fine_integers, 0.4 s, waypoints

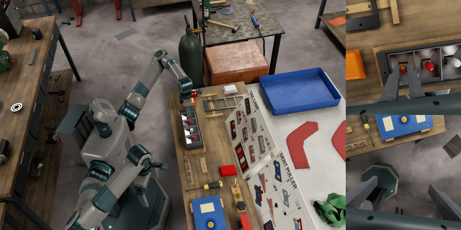R 417 -298 346, 0 0 -100, 0 -100 0, 128. L 400 391 64, 0 0 -100, 38 -93 0, 18. Base. Camera 805 -856 1541, -25 62 -75, 96 26 -11
41711,-29805,34580,31401,4,-46,12800,39950,39136,6413,30793,6020,-4,1835,0,0,0

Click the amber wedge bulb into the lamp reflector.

41684,-29805,34621,31409,5,-58,12800,39958,39154,6710,30757,6154,-18,3035,-2,2,-3
